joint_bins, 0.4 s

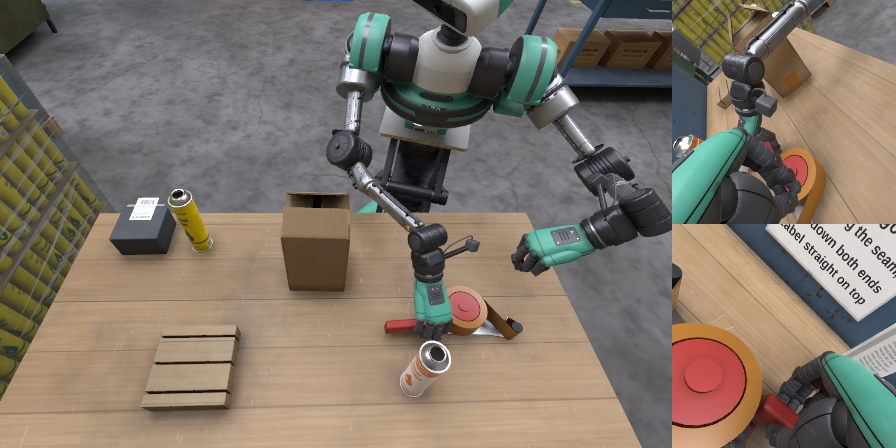R joints 68 -2 -55 59 31 -64 21, 644 97 37, -1 0 -100, 89 46 0, 16, tips 16 33 124, 20 65 125, 4 63 125, -12 62 122, -28 61 109. L joints 59 49 -25 92 92 -95 -48, 528 249 184, 0 0 -100, -22 97 0, 0, tips 15 -42 124, 24 -50 125, 7 -50 125, -10 -41 60, -21 -40 55. Torso joints 195. Base. Camera 1002 -56 784, -60 -14 -78, -27 96 3

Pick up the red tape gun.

144 130 117 136 142 117 140 3 128 128 128 128 128 128 128 128 128 128 128 128 128 128 128 128 128 128 128 128 128 128 0 128 128 128 128 128 128 128 128 128 128 128 128 128 128 128 128 128 128 128
